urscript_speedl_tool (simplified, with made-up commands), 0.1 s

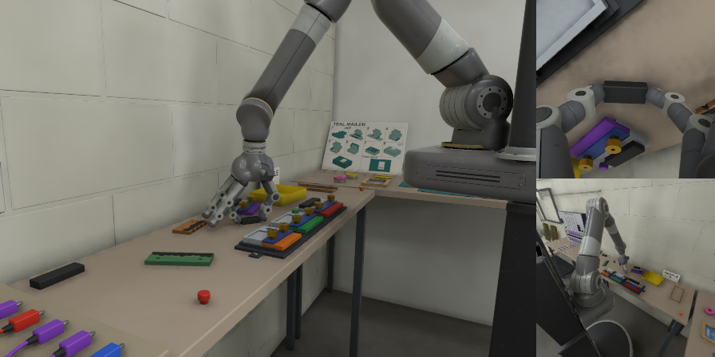R -46 261 947, -6 99 12, -91 0 -42, 50, tips 0 -38 176, 30 113 167, 0 35 178, -30 112 167. Base. Camera 1085, 0 17 99, 100 -1 0

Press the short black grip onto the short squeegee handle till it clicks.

speedl(in_tool([-0.005, 0.001, -0.038, 0.00, 0.00, 0.00]), a=5)
rq_move(196)
set_thumb([0.000, 0.000, 0.000])
set_index([0.000, -0.021, 0.011])
set_middle([0.000, 0.000, 0.000])
set_ring([0.000, -0.012, 0.005])
set_base([0.000, 0.000, 0.00])
